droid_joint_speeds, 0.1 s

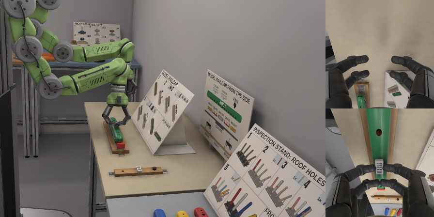R joints -29 10 5 93 103 149 128, 446 -66 65, 4 -27 -96, 97 25 -4, 12, tips 18 -14 130, 18 14 131, -18 7 129, -18 -8 129. L joints 14 -28 69 61 134 128 -45, 438 290 98, 1 0 -100, 96 27 1, 45, tips 18 31 131, 18 -31 130, -18 -31 131, -18 30 130. Torso joints 831. Base. Camera 589 -1543 681, 3 94 -33, 100 0 9

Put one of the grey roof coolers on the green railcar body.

[0.01, 0.00, -0.02, 0.00, 0.03, -0.04, 0.03, 1.00, 0.000, 0.000, 0.000, 0.000, 0.000, 0.000, 0.000, 0.000, 0.000, 0.000, 0.000, 0.000, 0.00, 0.00, 0.00, 0.00, 0.00, 0.00, 0.00, 0.64, 0.000, 0.000, 0.000, 0.000, 0.000, 0.000, 0.000, 0.000, 0.000, 0.000, 0.000, 0.000, 0.000, 0.000, 0.000, 0.00]
